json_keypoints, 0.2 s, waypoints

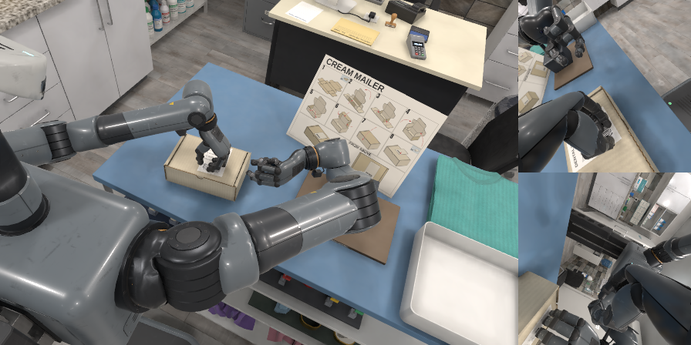R 493 -199 1033, 4 98 -20, -100 5 6, 7, tips 17 30 124, 25 63 125, 6 44 75, -13 40 66. L 515 -54 952, -7 33 -94, -4 94 33, 14, tips 17 -31 123, 25 -62 124, 6 -61 124, -14 -64 121. Base. Camera -105 -315 1767, 62 10 -78, 31 -94 12
{"right": {"points": [488.2, -316.7, 1057.3, 506.5, -200.0, 1032.2, 479.8, -198.5, 1034.0], "thumb": [16.6, 30.0, 123.7], "index": [24.9, 62.7, 124.6], "middle": [5.6, 44.0, 74.8], "ring": [-13.1, 40.2, 66.3]}, "left": {"points": [523.2, -93.3, 1065.5, 514.6, -37.9, 958.0, 516.1, -69.6, 946.9], "thumb": [17.0, -31.4, 123.5], "index": [24.8, -61.6, 124.4], "middle": [5.6, -61.4, 124.2], "ring": [-14.1, -64.0, 121.2]}, "base": [0.0, 0.0, 0.000]}

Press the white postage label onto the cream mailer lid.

{"right": {"points": [490.6, -317.3, 1056.0, 517.6, -201.1, 1030.4, 473.4, -198.6, 1033.4], "thumb": [16.6, 16.1, 123.7], "index": [26.0, 76.2, 124.6], "middle": [5.6, 44.0, 74.9], "ring": [-13.3, 39.9, 66.0]}, "left": {"points": [525.6, -92.8, 1073.9, 514.8, -31.2, 969.1, 516.6, -73.0, 953.8], "thumb": [16.3, -30.9, 123.8], "index": [25.8, -71.7, 126.6], "middle": [5.6, -72.6, 127.9], "ring": [-13.9, -66.2, 122.2]}}
